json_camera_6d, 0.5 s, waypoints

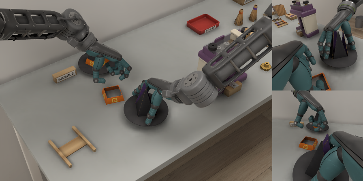R 20 47 1082, -50 66 56, -31 -74 60, 96, tips 15 -9 124, 21 103 125, 4 103 126, -12 103 121. L -72 -24 1119, 11 93 35, -97 18 -17, 27, tips 16 -18 106, 17 -75 108, 6 -44 74, -10 -41 66. Base. Camera 826, 0 -72 -69
{"right": {"position": [0.020, 0.047, 1.082], "rotation": [-0.813, -0.125, -0.569, -0.307, -0.738, 0.600], "gripper": 0.096, "thumb": [0.015, -0.009, 0.124], "index": [0.021, 0.103, 0.125], "middle": [0.004, 0.103, 0.126], "ring": [-0.012, 0.103, 0.121]}, "left": {"position": [-0.072, -0.024, 1.119], "rotation": [0.226, 0.321, -0.920, -0.968, 0.181, -0.174], "gripper": 0.027, "thumb": [0.016, -0.018, 0.106], "index": [0.017, -0.075, 0.108], "middle": [0.006, -0.044, 0.074], "ring": [-0.010, -0.041, 0.066]}, "base": [0.000, 0.000, 0.000]}

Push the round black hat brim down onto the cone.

{"right": {"position": [0.038, 0.037, 1.074], "rotation": [-0.804, -0.141, -0.578, -0.305, -0.737, 0.604], "gripper": 0.096, "thumb": [0.015, -0.009, 0.124], "index": [0.021, 0.103, 0.125], "middle": [0.004, 0.103, 0.126], "ring": [-0.012, 0.103, 0.121]}, "left": {"position": [-0.075, -0.025, 1.133], "rotation": [0.244, 0.264, -0.933, -0.962, 0.190, -0.198], "gripper": 0.027, "thumb": [0.016, -0.017, 0.106], "index": [0.017, -0.075, 0.107], "middle": [0.006, -0.044, 0.074], "ring": [-0.010, -0.041, 0.065]}, "base": [0.000, 0.000, 0.000]}
